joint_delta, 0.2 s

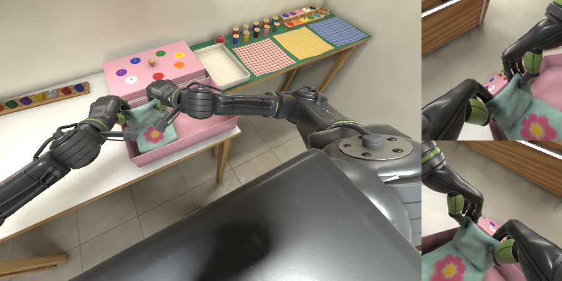R joints 47 39 -65 123 9 -60 62, 497 -42 141, 40 25 -88, 83 30 47, 2, tips 17 44 122, 16 62 126, 4 60 125, -13 52 122, -27 54 109. L joints 56 42 -74 122 10 -59 69, 503 48 141, 40 -23 -88, -84 30 -46, 2, tips 15 -44 122, 19 -61 126, 3 -60 126, -13 -53 122, -28 -54 109. Torso joints 398. Base. Head -27 60. Camera 81 -30 569, 44 -23 -87, -46 -89 0

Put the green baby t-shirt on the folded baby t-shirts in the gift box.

R478504497517477495509498t504532482i504473489m500489495r500501500l500500500 L479505496517476492509498t506469481i501525489m501513494r500500500l500500500 B500500500
